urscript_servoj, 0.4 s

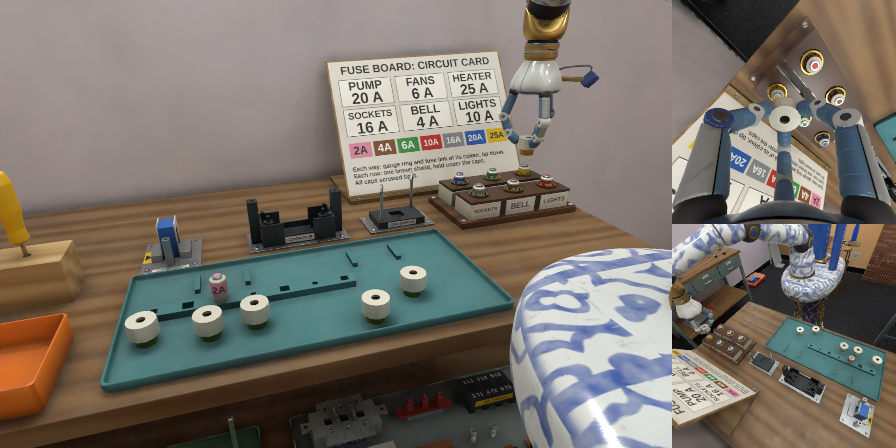R joints 11 62 -19 47 18 74 -134, 656 -200 131, -1 1 -100, -32 95 1, 31, tips 0 -23 146, 21 13 146, -20 12 146. Torso joints 579. Base. Camera -110 384 371, 88 -21 -43, -24 -97 -4
servoj([0.1971, 1.0883, -0.3316, 0.8189, 0.3082, 1.2843, -2.3444])
rq_move(200)
set_thumb([0.000, -0.023, 0.146])
set_index([0.021, 0.013, 0.146])
set_middle([-0.020, 0.012, 0.146])
set_torso([0.579])
set_base([0.000, 0.000, 0.0000])

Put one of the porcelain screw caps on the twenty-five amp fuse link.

servoj([0.2246, 1.1464, -0.3093, 0.7473, 0.3004, 1.2859, -2.4153])
rq_move(226)
set_thumb([0.000, -0.005, 0.137])
set_index([-0.001, -0.001, 0.133])
set_middle([0.004, -0.002, 0.132])
set_base([0.000, 0.000, -0.0001])
